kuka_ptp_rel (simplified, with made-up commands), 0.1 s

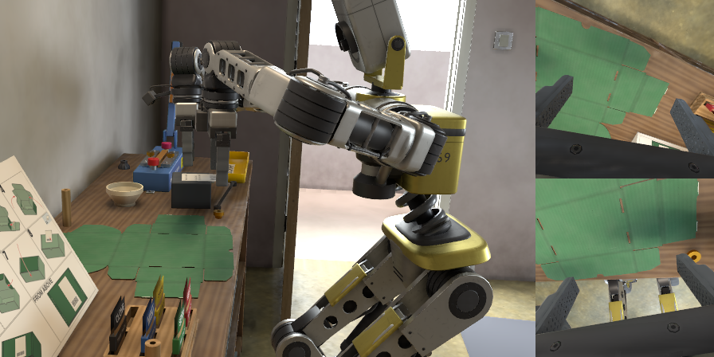R joints 90 32 -70 98 -82 102 -108, 432 -94 881, -4 15 -99, -8 -99 -15, 110. L joints 109 37 -87 108 -71 98 -107, 387 118 908, 0 0 -100, 0 100 0, 110. Torso joints 231. Base. Camera 503 1254 1203, -18 -95 -26, -98 17 5

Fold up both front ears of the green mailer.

R: PTP_REL {A1 1.54, A2 -0.30, A3 -1.92, A4 -0.01, A5 0.02, A6 -0.22, A7 0.61}
L: PTP_REL {A1 0.32, A2 -0.10, A3 0.20, A4 -0.26, A5 0.34, A6 0.32, A7 -0.05}
SET_torso({t1 -3.1})
